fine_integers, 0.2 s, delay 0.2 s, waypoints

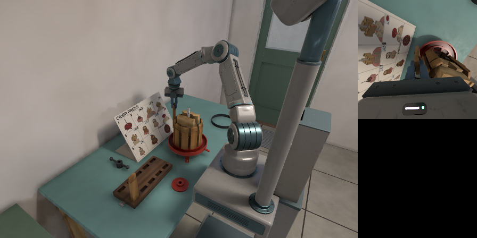R 568 -261 252, 0 0 -100, -91 -41 0, 11. Base. Camera -82 738 894, 45 -72 -53, -85 -53 1
56843,-26051,25231,-26369,17065,28,1106,0,0,0

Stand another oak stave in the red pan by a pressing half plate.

50335,-32854,25420,-29216,11498,73,6,1,-10,7
